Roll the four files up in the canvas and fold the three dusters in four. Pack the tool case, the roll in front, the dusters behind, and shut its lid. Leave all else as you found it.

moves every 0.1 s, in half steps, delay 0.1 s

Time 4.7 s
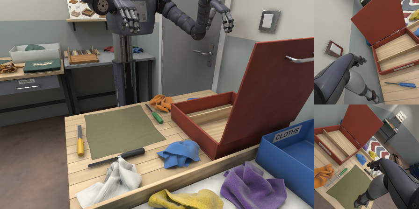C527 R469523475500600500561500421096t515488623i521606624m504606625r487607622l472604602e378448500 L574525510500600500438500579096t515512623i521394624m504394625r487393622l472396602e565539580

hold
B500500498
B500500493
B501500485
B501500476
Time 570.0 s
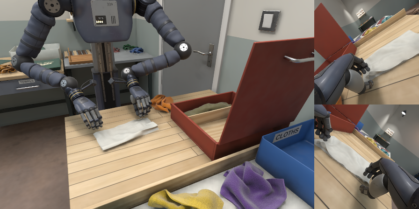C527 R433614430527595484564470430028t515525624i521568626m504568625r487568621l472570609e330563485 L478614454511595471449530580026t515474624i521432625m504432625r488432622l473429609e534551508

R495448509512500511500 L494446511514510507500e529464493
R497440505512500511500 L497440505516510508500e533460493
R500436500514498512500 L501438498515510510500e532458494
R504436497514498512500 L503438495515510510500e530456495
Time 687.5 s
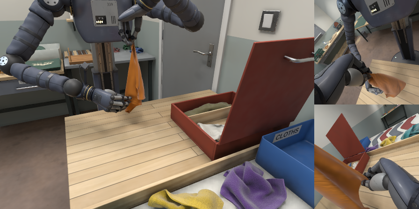C527 R469586431583531546548501413000t515540625i521551626m504549626r488547622l472549609e343559454 L475531442495600502594506466000t516453623i523446627m504454625r488453621l472451609e540515487

hold
Rt506538479
hold
hold
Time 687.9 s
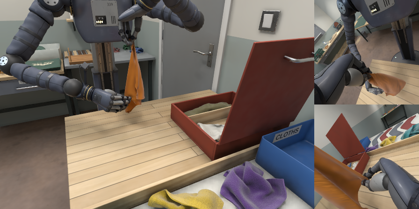C527 R469587431583531546548501413000t516541625i521550626m508550626r488547622l472549609e343559454 L475531442495600502594506466000t516453623i523446627m504454625r488453621l472451609e540515487

hold
hold
hold
hold
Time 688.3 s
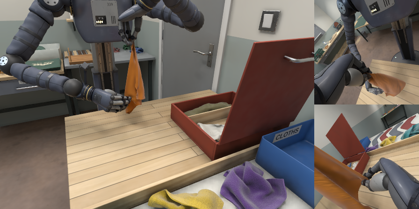C527 R469587431583531546548501413000t516541625i521550626m508550626r488547622l472549609e343559454 L475531442495600502594506466000t516453623i523446627m504454625r488453621l472451609e540515487

hold
hold
hold
hold
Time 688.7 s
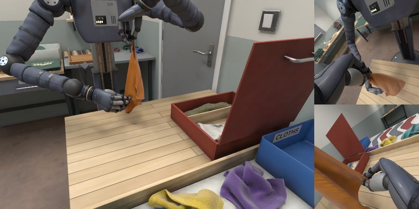C527 R469587431583531546548501413000t516541625i521550626m508550626r488547622l472549609e343559454 L475531442495600502594506466000t516453623i523446627m504454625r488453621l472451609e540515487

hold
hold
R495496497498500504500 L504500502500494500500
R488492493494500508500e488488493 L508502502500488500500
R483488493492498511500e486490497 L510502503500486500500e516496517
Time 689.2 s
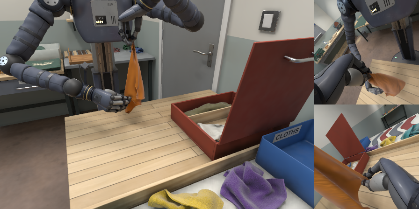C527 R468586430582535545548500412000t516541625i521550626m508550626r488547622l472549609e342558454 L476531442495600502595506470000t516453623i523446627m504454625r488453621l472451609e541515489

R483488493493498512500e488498510 L510502503500486500500
R482488491493500514500e489502512 L512502504501484498500
R480486492492500516500e489498508 L512504502501482498500
R477482488490500515500e487494502 L512506502500480500500
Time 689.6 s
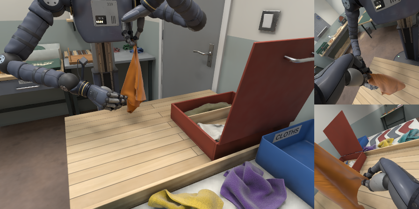C527 R464584428577546544549500413000t515541625i521550626m508550626r488547622l472549609e339557455 L478532443495600502598505481000t516453623i523446627m504454625r488453621l472451609e545515493

R477482488489498517500e488490498 L514506503500478500500
R477480488489498517500e489488494 L514508503500478500500
R478478491488498519500e489484492 L512508502501476498500
R478476491490500519500e490482488 L512510502501476498500
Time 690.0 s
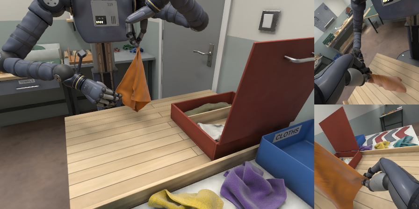C527 R459580425570559540550499413000t515541625i521550626m508550626r488547622l472549609e337555455 L481533443496600501600505498000t516453623i523446627m504455625r488453621l472451609e548516498

R477476488489500521500 L513510500498476499500
R477474488487498520500 L513512500500474500500
R480472492487498520500 L511512501501474498500
R480472492489498521500m497488494 L511514501501474498500
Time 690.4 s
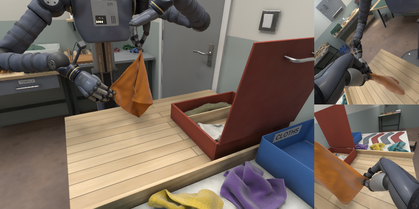C527 R454576423562570535550499414000t515541625i521550626m508550626r488547622l472549609e335550451 L483535443496600501599504515000t516453623i523446627m504455625r488453621l472451609e552517504

R480472492489498521500 L510514498498474499500
R480472492487498520500 L510516498500472500500
R481470492486498522500 L510516498501472498500
R483470493486498522500 L507516499501474498500
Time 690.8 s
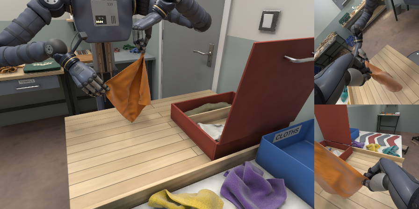C527 R448569420548583528551499414000t515542625i521551626m504548626r488547622l472549609e335546446 L486539443497600500593503536000t516453623i523446627m504455625r488453621l472451609e554518509

R483470493489498521500 L506516497500474500500
R485472494489498521500 L505516496500474500500
R487470495489498521500 L505516496499476497500
R488470496488498519500 L504518497499476497500
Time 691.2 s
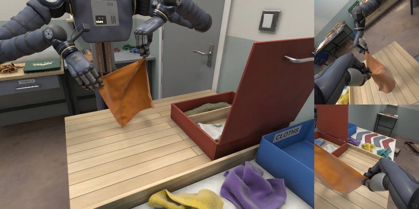C527 R445563419534592520553499415000t515542625i521551626m504548625r488547622l472549609e338542441 L487543442498600500585502553000t516453623i523446627m504455625r488453621l472451609e555519512

R488472496488498519500 L504518497500476500500
R490474497491498518500 L502516496500478500500
R490474497491500518500 L500516496501478498500
R491474495491500518500 L500516496501480498500
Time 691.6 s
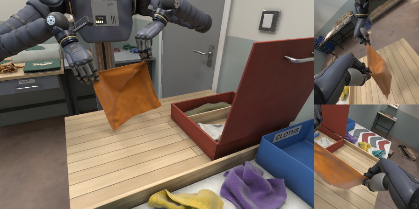C527 R442558418521597513553500415000t515542625i521551626m504547625r488547622l472549609e342539436 L487546441499600500574501567000t516453623i523446627m504455625r488453621l472451609e556520515

R493476496492498516500 L500514496500480500500
R496478500493498514500 L500512496498482499500
R496480500491500513500 L498512495498484499500
R496482500492500511500 L497510496501486498500
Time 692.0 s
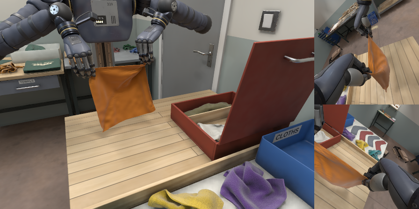C527 R440553417511599507554500416000t515542624i521551626m504547625r488547622l472549609e347536431 L487549440499600499566501575000t516453623i523445627m504455625r488453621l472451609e556521515

R496484498494500511500 L497510496501488498500
L499506497500492500500
hold
hold
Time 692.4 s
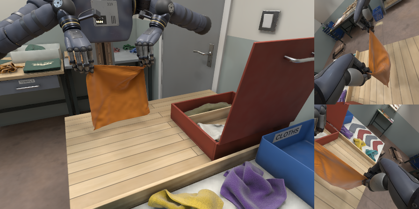C527 R439551417505600504554500416000t515542624i521551626m504547625r488547622l472549609e349535429 L487551439499600500560501580000t516453623i523445627m504455625r488453621l472451609e556522515

hold
hold
hold
hold
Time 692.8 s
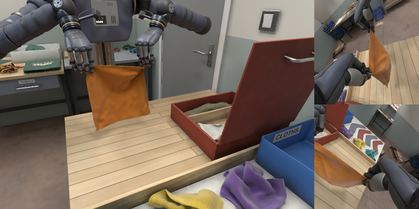C527 R439551417506600504554500416000t515542624i521551626m504547625r488547622l472549609e349535429 L487551439499600500560501580000t516453623i523445627m504455625r488453621l472451609e556522515

hold
hold
hold
hold
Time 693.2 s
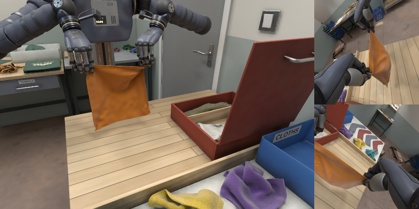C527 R439551417506600504554500416000t515542624i521551626m504547625r488547622l472549609e349535429 L487551439499600500560501580000t516453623i523445627m504455625r488453621l472451609e556522515

hold
hold
hold
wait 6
R504500493 L505500491500498500500
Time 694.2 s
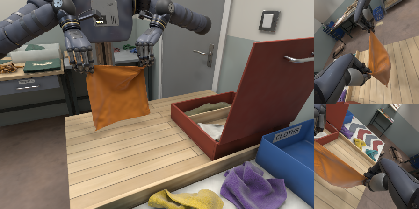C527 R439551417506600504554500416000t515542624i521551626m504547625r488547622l472549609e349535429 L487551439499600500560501580000t516453623i523445627m504455625r488453621l472451609e556522515

R508500481 L510502481
R514502469 L514502469500496500500e495492484
R520502458 L519502460
R521502457 L521502457500496500500
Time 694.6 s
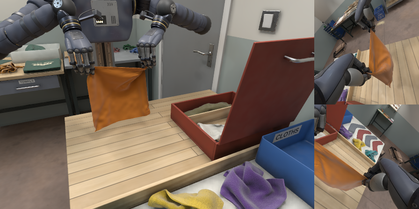C527 R442551411506600504554500416000t515542624i521551626m504547625r488547622l472549609e352535428 L490551433499600500559501581000t516453623i523445627m504455625r488453621l472451609e555521512

R519502456 L521504457500494500500
R519504456 L521504457
R519504456 L519504456498496499500
R520506458 L521504457498494499500
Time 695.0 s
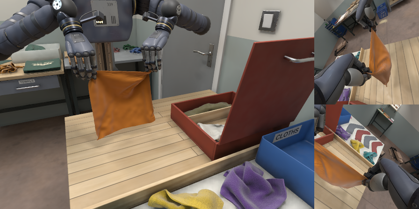C527 R447552400505600504554500416000t515542624i521551626m504547625r488547622l472549609e356535426 L495552422499600500556501583000t516453623i523445627m504455625r488453621l472451609e552521508

R520508458 L521508457500494500500
R520510458 L520510458501496498500
R520512458 L520512458501496498500
R518514457e517494493 L520514458498496499500
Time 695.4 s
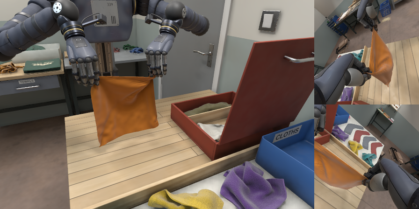C527 R452555391505600504554501416000t515542624i521551626m504547625r488547622l472549609e361535425 L499554413500600500553500585000t516453623i523445627m504455625r488453621l472451609e550522503

R517514459 L519516460498496499500
R517516459 L518518462500494500500
R517522464 L517522464500494500500
R511532474 L513532475498494499500
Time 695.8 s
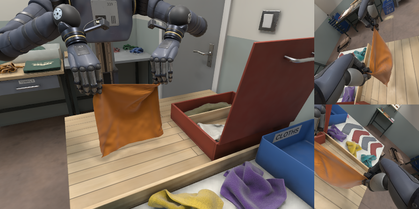C527 R456559382505600504554500416000t515542624i521551626m504547625r488547622l472549609e365534424 L503559405499600500550500587000t516453623i523445627m504455625r488453621l472451609e546523498

R504540488 L507540488498492499500
R498544504 L499542502500492500500
R494542515 L493542514500492500500
R490540524 L490540524
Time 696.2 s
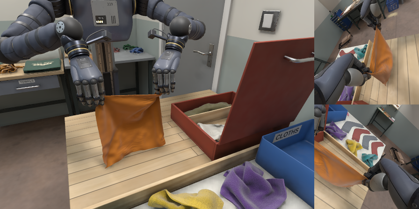C527 R455567383505600504554500416000t515542624i521551626m504547625r488547622l472549609e365538426 L503567405500600500546500589000t516453623i523445627m504455625r488453621l472451609e545527499

R487536529 L489538530
R484534530 L488534532500498500500e510512523
R483534532 L485534533e510510523
R486532531 L486532531500498500500
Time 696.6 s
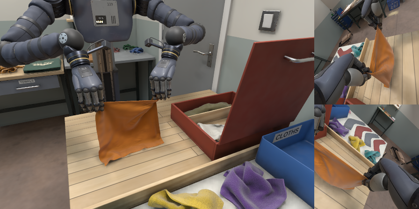C527 R452575389506600504554500416000t515542624i521551626m504547625r488547622l472549609e360542430 L500575412500600500544501590000t516453623i523445627m504455625r488453621l472451609e547530504

R486532531 L485534533500498500500
R486534531 L486534531500496500500
R485534533 L486534531
R485534533 L485534533
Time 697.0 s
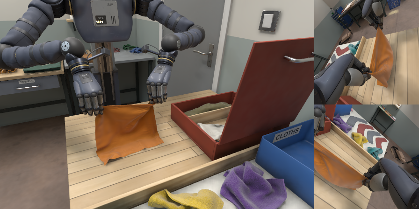C527 R449583397506600504554500416000t515542624i521551626m504547625r488547622l472549609e355546434 L496583419500600499542501591000t516453623i523445627m504455625r488453621l472451609e548534509

R484534530 L485534533
R486534531 L488534532
R486534531 L486532531
R486532531e478506516 L486534531
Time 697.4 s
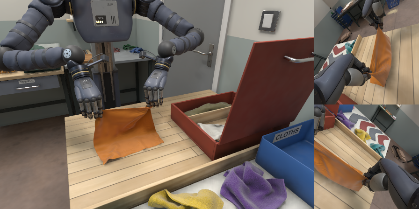C527 R446590403506600504554500416000t515542624i521551626m504547625r488547622l472549609e351549438 L494589425500600499543501590000t516453623i523445627m504455625r488453621l472451609e548538514

R484532530 L486534531
R485534533 L486534531
R485534533 L487534534
R486534531 L488534532
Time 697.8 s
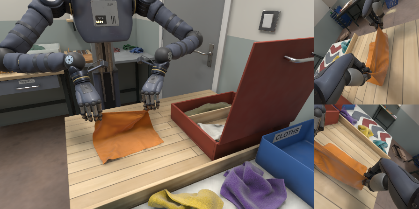C527 R443598410506600504554500416000t515542624i521551626m504547625r488547622l472549609e347550442 L490598433500600500543501590000t516453623i523445627m504455625r488453621l472451609e548541519

R486532531 L487532529
R487526525 L489526526
R491520518 L492518519
L495510509
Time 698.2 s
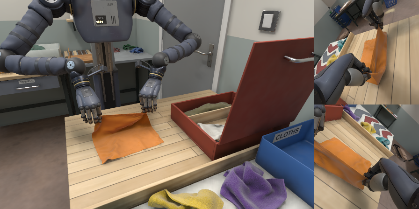C527 R440603415506600504554500416000t515542624i521551626m504547625r488547622l472549609e344552446 L488603438500600500543501590000t516453623i523445627m504455625r488453621l472451609e547544523

hold
R500500500
hold
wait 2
R504500493502498501500 L503502495502498501500
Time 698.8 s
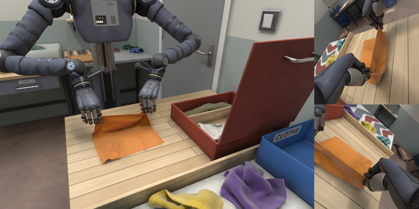C527 R440603415506600504554500416000t515542624i521551626m504547625r488547622l472549609e344552446 L488603438500600500543501590000t516453623i523445627m504455625r488453621l472451609e547545523

R507504483504498502500 L507504486504498502500
R511506474505500503500 L512506477505500503500
R514508469506500505500 L515508472507500504500
R515508467506500505500 L514508469507500504500
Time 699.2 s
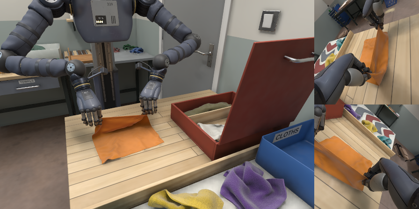C527 R442604412504600507554504416000t515542624i521551626m504547625r488547622l472549609e348552443 L489604434498600503542499591000t516453623i523445627m504455625r488453621l472451609e546544519

R515508467507500504500 L514508469508500502500
R514508469507500504500 L513508471508500502500
R514508469507500504500 L513510471509500505500
R514512469508500506500 L513514471509500505500
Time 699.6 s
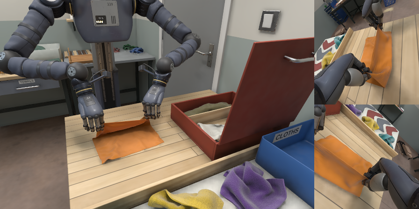C527 R446606404500599513554511417000t515542624i521551626m504547625r488547622l472549609e354552440 L492606427495599510543493590000t516453623i523445627m504455625r488453621l472451609e544543513

R513518471508500506500 L514518473509500505500e489494469
R512520473508500506500e532494483 L512520477509500505500
R512522473509502505500 L513520475507498504500
R512522473509502505500 L510522476510498503500
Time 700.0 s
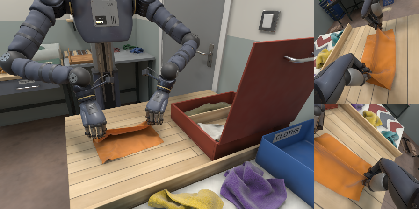C527 R448610399496598518554518417000t515542624i521551626m504547625r488547622l472549609e361551436 L495610423492598516543489590000t516453623i523445627m504455625r488453621l472451609e541543507

R511522474509500505500 L510524476510500503500
R511522474508500506500 L510522476509500505500
R511522474506500505500 L512522477509500505500
R511522474507500504500 L514522473508500502500
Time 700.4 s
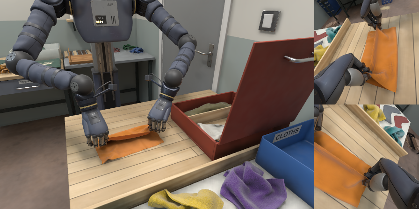C527 R451615393491596525552526419000t515542624i521551626m504547625r488547622l472549609e370551434 L497615417488597523543484589000t516453623i523445627m504455625r488453621l472451609e535544500

R512518473507500504500 L512520473508500502500
R510512476504500505500 L509514478
R507508483503500504500 L508508484504500502500
R505502491 L505502491
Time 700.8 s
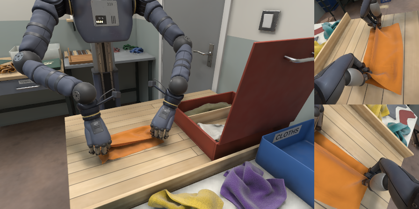C527 R453618388489595529551531420000t515542624i521551626m504547625r488547622l472549609e377550433 L499619413487595527544481588000t516453623i523445627m504455625r488453621l472451609e529544494

hold
hold
hold
Rt505535480m501491494r500501500 Lt503470482i496526488m501508495
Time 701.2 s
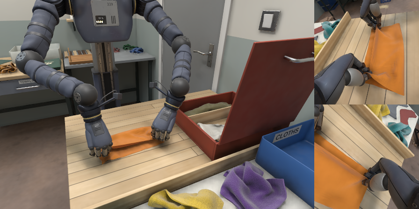C527 R453618388488595529551531420000t515542624i521551626m504547625r488547622l472549609e378550433 L500618412486595528544481588000t516453623i523445627m504455625r488453621l472451609e528544493

Rt504524488i498486494m500498497r499506500l499505501 Lt502481489i497518492m500500498r499495501l499495501
Rt501502497i500503499m500512501r499512500l499512501 Lt499503498i498501497m500490499r499486501l499488501
Rt501485500i500514500m500518501r499520500l500518500 Lt497521502i500490499m498477503r500482500l500482500
Rt502481501i502516500m501519501r500516500 Lt498524502i499486499m500479502r501487500
